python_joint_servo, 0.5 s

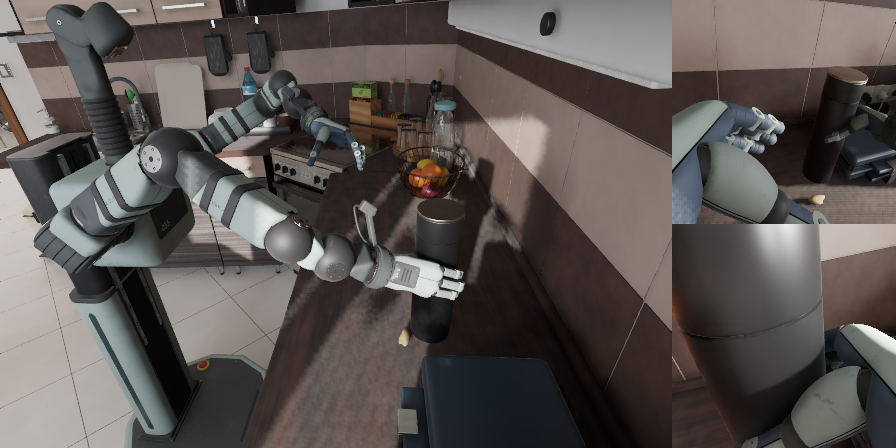R joints 127 1 -23 73 -37 12 65, 731 -216 1035, 45 72 -53, 85 -53 0, 66, tips 12 -5 105, 17 73 105, 3 75 106, -11 73 102. L joints 115 36 97 100 48 1 5, 543 -25 1165, 0 -83 -56, -100 0 -1, 81, tips 13 10 103, 17 -89 104, 4 -89 106, -11 -90 102. Torso joints 665. Camera 642 -738 1431, -13 86 -50, 99 11 -7
right.servo_j([2.225, 0.020, -0.410, 1.269, -0.639, 0.209, 1.135])
right.gripper.move(0.066)
right.move_thumb(0.012, -0.005, 0.105)
right.move_index(0.017, 0.073, 0.105)
right.move_middle(0.003, 0.075, 0.106)
right.move_ring(-0.011, 0.073, 0.102)
left.servo_j([2.014, 0.623, 1.693, 1.749, 0.839, 0.025, 0.086])
left.gripper.move(0.081)
left.move_thumb(0.013, 0.010, 0.103)
left.move_index(0.017, -0.089, 0.104)
left.move_middle(0.004, -0.089, 0.106)
left.move_ring(-0.011, -0.090, 0.102)
torso.move(0.665)

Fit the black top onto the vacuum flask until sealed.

right.servo_j([2.015, 0.068, -0.354, 0.969, -0.482, 0.143, 1.241])
right.gripper.move(0.051)
right.move_thumb(0.012, 0.020, 0.107)
right.move_index(0.017, 0.055, 0.104)
right.move_middle(0.004, 0.066, 0.105)
right.move_ring(-0.010, 0.068, 0.102)
left.servo_j([2.015, 0.626, 1.695, 1.754, 0.840, 0.026, 0.089])
left.move_ring(-0.011, -0.089, 0.102)
